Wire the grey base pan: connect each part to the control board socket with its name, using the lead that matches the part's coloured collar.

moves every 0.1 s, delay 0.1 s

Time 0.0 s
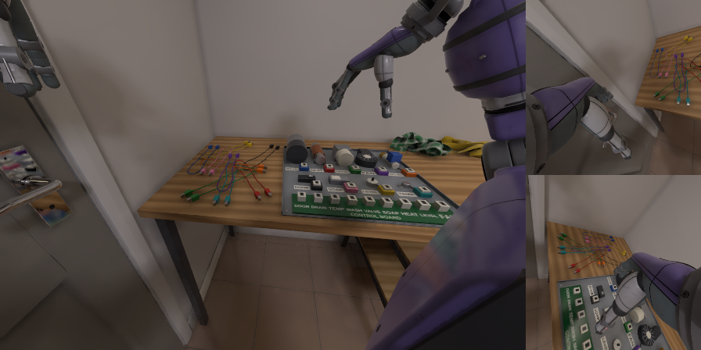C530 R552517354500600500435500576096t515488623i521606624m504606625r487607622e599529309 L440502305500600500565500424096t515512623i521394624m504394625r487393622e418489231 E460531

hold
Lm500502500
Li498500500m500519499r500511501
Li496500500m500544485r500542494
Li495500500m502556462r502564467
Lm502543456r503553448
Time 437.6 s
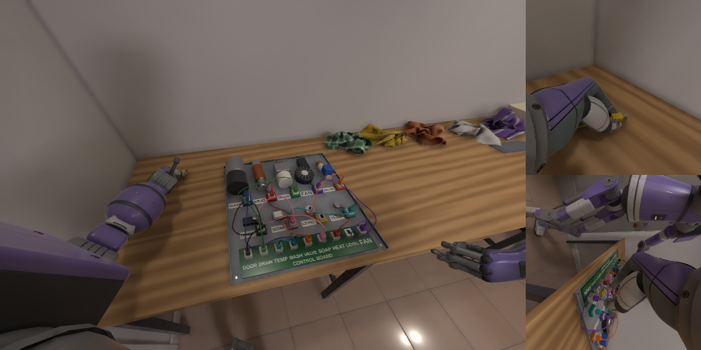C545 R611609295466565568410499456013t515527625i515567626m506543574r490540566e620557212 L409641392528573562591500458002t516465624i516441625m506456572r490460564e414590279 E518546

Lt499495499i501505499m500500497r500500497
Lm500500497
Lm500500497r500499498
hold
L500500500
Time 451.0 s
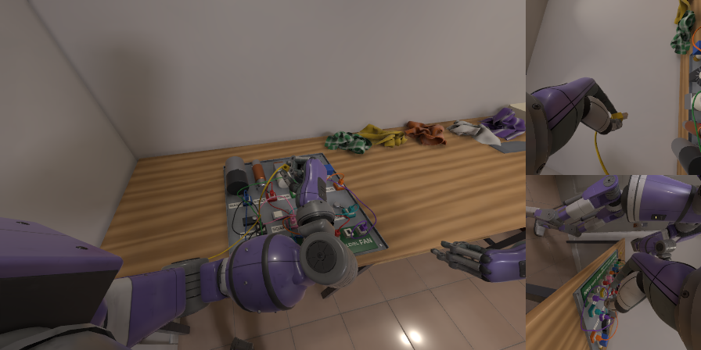C545 R611609295466565568410499456013t515527625i515567626m506543574r490540566e620557212 L518576330448534578440550438002t517466624i516442625m507455563r490457556e462604275 E518546

L538537499482523513500
L538538500482523512500
L538541500482523511500
L536543500483523509500
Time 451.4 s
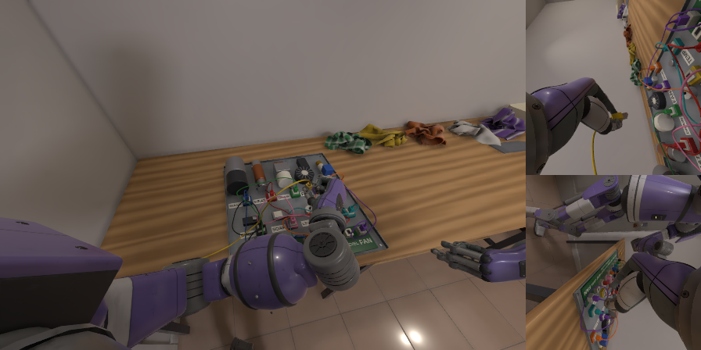C545 R611609295466565568410499456013t515527625i515567626m506543574r490540566e620557212 L535592329466546582414521452002t517466624i516442625m507455563r490457556e463603275 E518546

L534547500484521507500e501495513
L531549501485518506500e502495512
L524547501490511503500e504498503
L517540501e504501496
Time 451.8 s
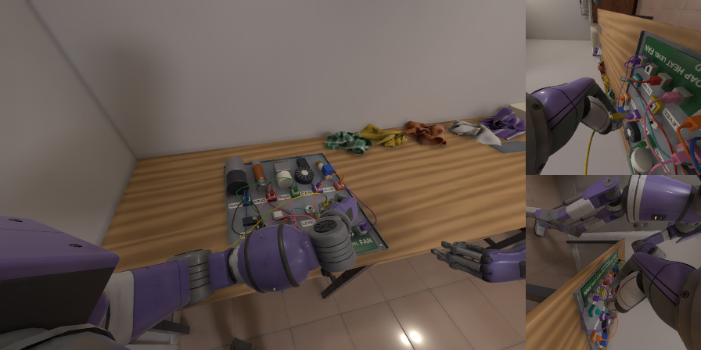C545 R611609295466565568410499456013t515527625i515567626m506543574r490540566e620557212 L549613328482561577403501477002t517466624i516442625m507455563r490457556e464602279 E518546

L509533500
L504524501
L501512501t500490497i501509497r500500499
Lt499493498i501505499
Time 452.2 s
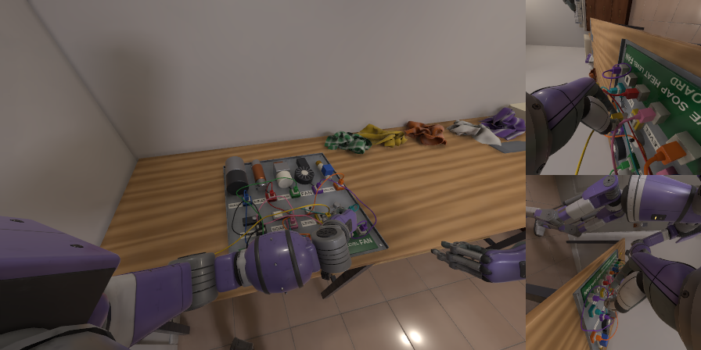C545 R611609295466565568410499456013t515527625i515567626m506543574r490540566e620557212 L554627328485564575402500480002t517466624i516442625m507455563r490457556e465602277 E518546

Lt499494498i501504499m500500502r500501501
Lr500501502
Lm499500503r500501503
Lt500495499
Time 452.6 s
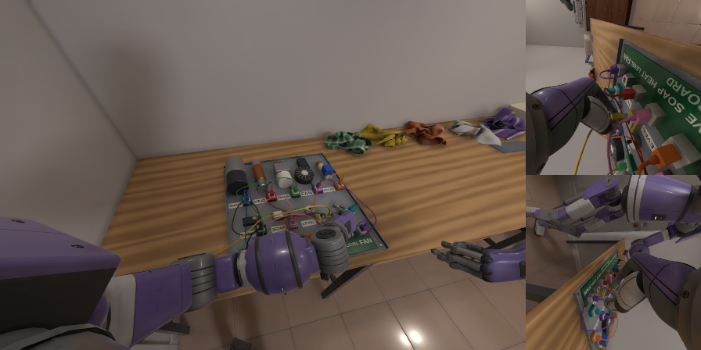C545 R611609295466565568410499456013t515527625i515567626m506543574r490540566e620557212 L554628328485564575402500481003t516465624i516440626m507456564r490458557e465603277 E518546

L500502501501499499500
L499505501503498498500
L499506502504498497500
L499505505t500494498i500506498r500500501
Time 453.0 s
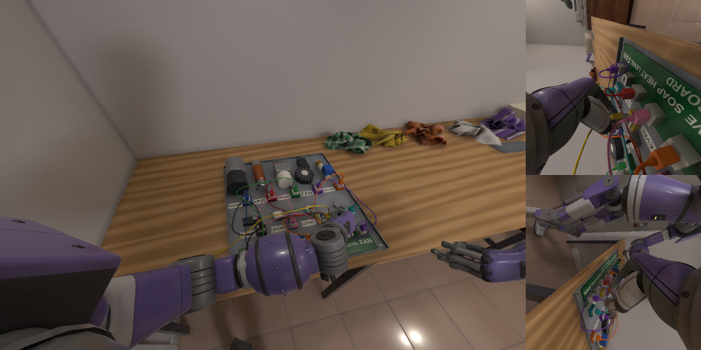C545 R611609295466565568410499456013t515527625i515567626m506543574r490540566e620557212 L554629328485563576402502479003t515465624i516440625m506456566r490458559e465603276 E518546

L499503510t500493498i500507498
L499501514t501491498i501508498m500500499r500500499
L499500515t501495499i501505499
L500500514r500500499
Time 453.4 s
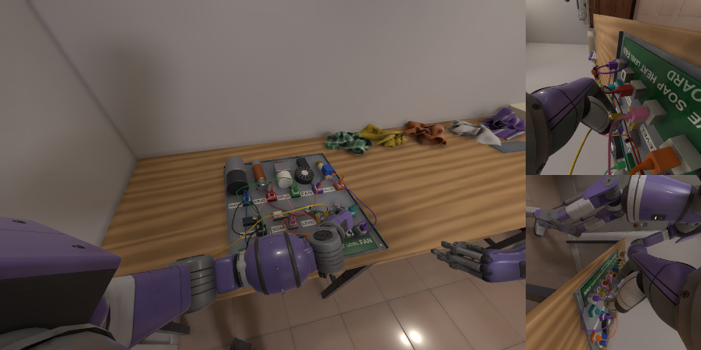C545 R611609295466565568410499456013t515527625i515567626m506543574r490540566e620557212 L554630332485562577402504478002t515465624i516440625m506456566r490458559e464603277 E518546

L501500513m500500501
L501500511r500500501
hold
L499499498
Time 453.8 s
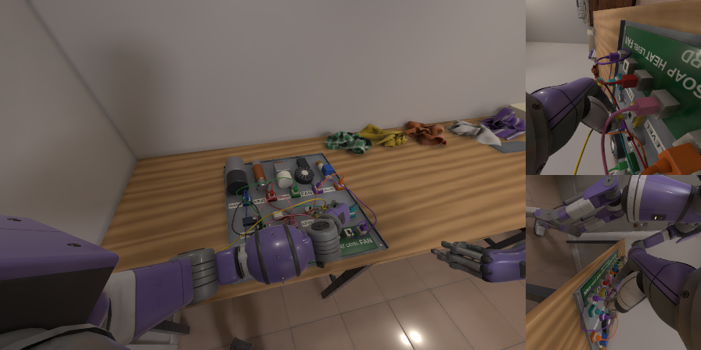C545 R611609295466565568410499456013t515527625i515567626m506543574r490540566e620557212 L554630337485562577402504478002t515465625i516440626m506456566r490458558e465601279 E518546

L498499492
L497499489
L497499491
hold
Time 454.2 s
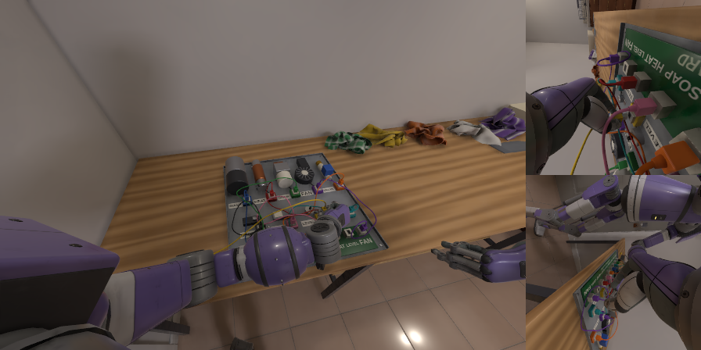C545 R611609295466565568410499456013t515527625i515567626m506543574r490540566e620557212 L553630335485562577402504479003t515465625i516440626m506456566r490458559e464602278 E518546

L500500499
hold
hold
L500500500495499498500
L500499501491498496500
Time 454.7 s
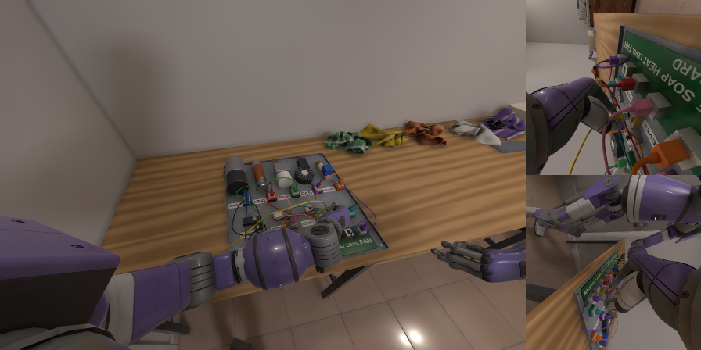C545 R611609295466565568410499456013t515527625i515567626m506543574r490540566e620557212 L553629334485562577402504478003t515465625i516440626m506456566r490458559e464602277 E518546

L500500501493498496500
L500503500
L500504500499499500500
L500504500500498500500
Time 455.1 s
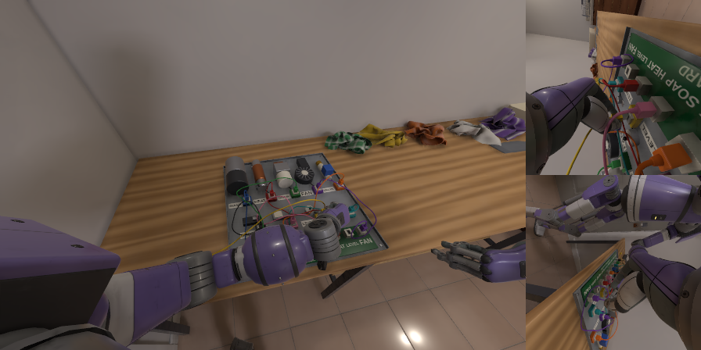C545 R611609295466565568410499456013t515527625i515567626m506543574r490540566e620557212 L553630334486569572403506476003t515465625i516440626m506456566r490458559e464602278 E518546

hold
hold
Lt501493498i501508498
Lt501492498r500500499
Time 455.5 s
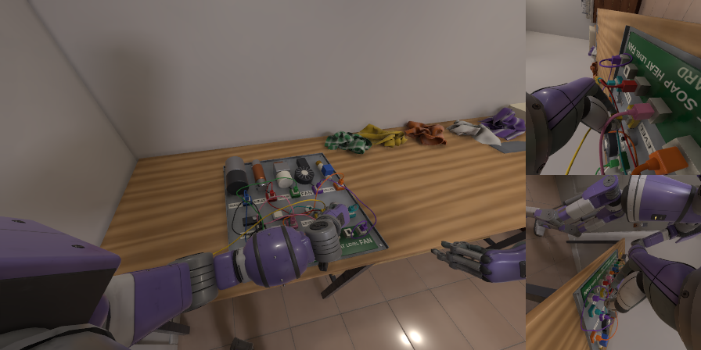C545 R611609295466565568410499456013t515527625i515567626m506543574r490540566e620557212 L553631334485569571404506474002t515465624i516440626m506456566r490458559e465603277 E518546

Lt501489497i501511497m500500499
L500503500500498500500t502485495i502515494m500500498r500499498
L499505500500496500500t503484495i503517494
L499506500500495501500m500499498r500499498
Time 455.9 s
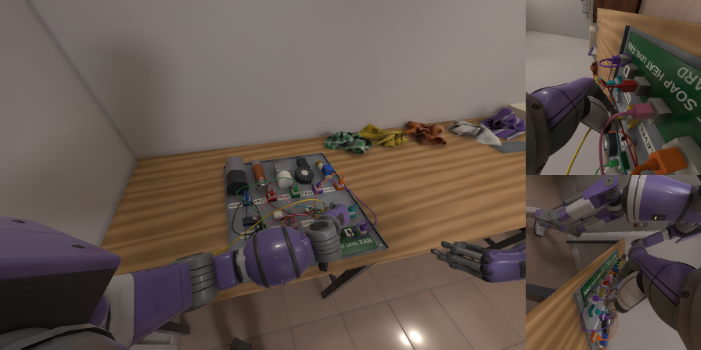C545 R611609295466565568410499456013t515527625i515567626m506543574r490540566e620557212 L553631334485568571404507473001t514464624i516440626m506456565r490458558e465603277 E518546

L498507500500496501500t503484494
L497508500499497501500
L497509500
L497507500
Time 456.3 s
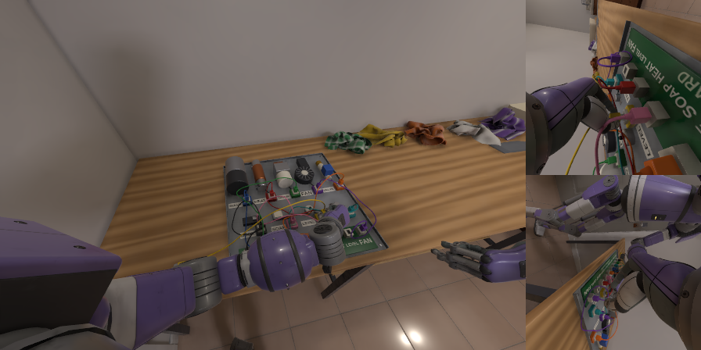C545 R611609295466565568410499456013t515527625i515567626m506543574r490540566e620557212 L553632334481568571405506468000t512463624i517440626m506455563r490457556e467603275 E518546

hold
hold
hold
L499502501t505479492i503525490
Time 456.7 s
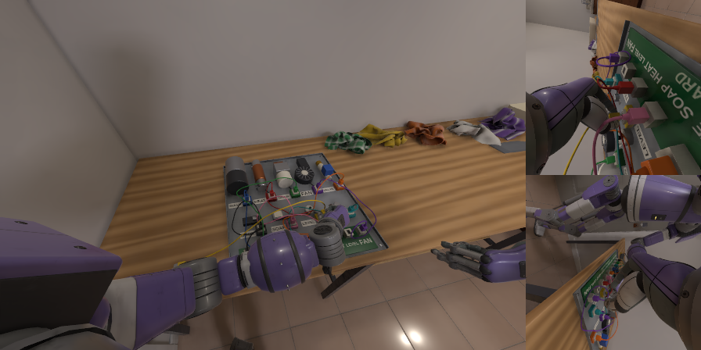C545 R611609295466565568410499456013t515527625i515567626m506543574r490540566e620557212 L553633334481568571405507468000t512462623i517439626m506455563r490457556e467603275 E518546

L500499501t506478491i504526489
L500499501t505485494i502519492m500500502r500501502
L499499500500500500500t503498499i499506497m500503505r500501505
Lt503507501i500497500m500502509r500503509
